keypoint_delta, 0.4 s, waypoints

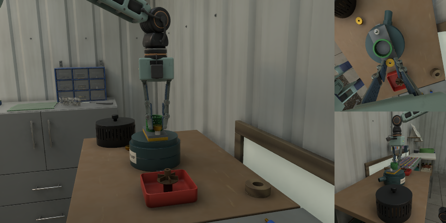R -32 181 798, 0 100 0, 100 0 9, 27. Camera 326, 0 19 98, 100 2 0

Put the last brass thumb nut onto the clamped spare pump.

R500500500484500499516500500
